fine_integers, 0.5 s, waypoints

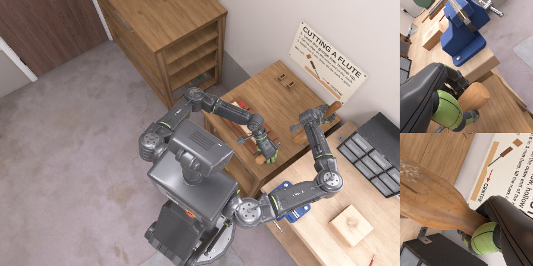R 674 -308 1039, 30 -74 -60, 82 52 -25, 0, tips 15 46 120, 21 50 125, 4 43 123, -12 47 122, -27 49 109. L 380 -148 936, 2 -5 -100, 30 95 -4, 32, tips 16 -21 124, 22 -69 126, 4 -68 125, -13 -63 121, -27 -63 109. Base. Camera -173 -203 2278, 33 26 -91, 59 -81 -2
67351,-30751,103864,9968,21180,-8008,0,1459,4639,12026,2142,4976,12545,399,4343,12314,-1221,4708,12188,-2740,4897,10915,37980,-14834,93601,4711,30809,-700,3195,1578,-2137,12424,2229,-6908,12551,393,-6756,12532,-1289,-6252,12127,-2709,-6316,10943,0,0,0

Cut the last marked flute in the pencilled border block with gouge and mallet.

68414,-31733,106160,8366,24827,-7710,0,2249,8275,9605,1743,1685,10546,589,3301,11675,-1220,4701,12188,-2713,4974,10912,38288,-13565,97874,-219,31992,-1578,1737,1783,-5837,11024,2068,-4638,11759,466,-5643,12123,-1240,-5860,11981,-2715,-6309,10945,6,7,4
